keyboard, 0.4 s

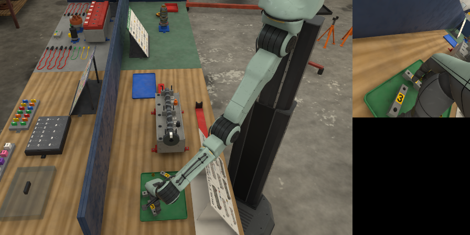R -83 1185 729, 0 100 0, -43 0 90, 58, tips 20 4 149, 19 109 150, 8 52 89, -13 48 79. Base. Camera 1247, 1 67 74, 100 -2 0

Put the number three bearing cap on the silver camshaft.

> a6 f27 s4 e1
